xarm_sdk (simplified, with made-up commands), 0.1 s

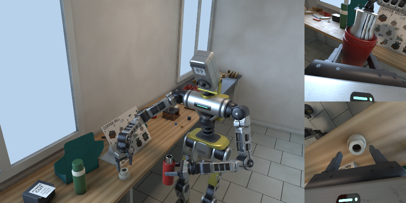R 554 -274 73, 0 1 -100, 99 -13 0, 82. L 463 -5 131, 46 -87 -21, -88 -47 0, 69. Base. Camera 1380 613 1010, -72 -58 -38, -63 77 1
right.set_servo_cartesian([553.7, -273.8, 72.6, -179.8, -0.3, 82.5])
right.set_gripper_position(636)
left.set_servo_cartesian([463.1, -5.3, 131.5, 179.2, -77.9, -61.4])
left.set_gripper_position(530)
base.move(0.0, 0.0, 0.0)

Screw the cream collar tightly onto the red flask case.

right.set_servo_cartesian([554.5, -273.5, 68.2, -179.8, -0.3, 82.5])
left.set_servo_cartesian([462.9, -5.2, 132.0, 179.3, -78.0, -61.5])
left.set_gripper_position(447)
base.move(-0.2, 0.0, 0.0)
